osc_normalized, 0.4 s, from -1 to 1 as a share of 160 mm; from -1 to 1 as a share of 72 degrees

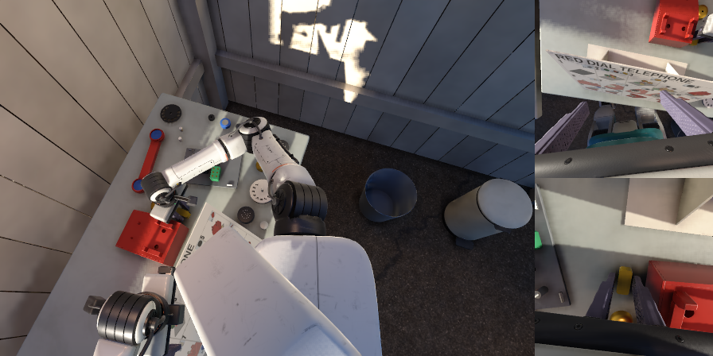R 408 -328 22, 0 0 -100, 35 94 0, 31. L 303 -33 318, 0 0 -100, 0 -100 0, 128. Base. Camera 103 -60 1058, 2 -36 -93, -100 -3 -1

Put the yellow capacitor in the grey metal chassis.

[0.001, -0.001, -0.007, 0.000, 0.000, 0.000, 1.00, 0.000, 0.000, 0.000, 0.000, 0.000, 0.000, -1.00, 0.000, 0.000, 0.000]
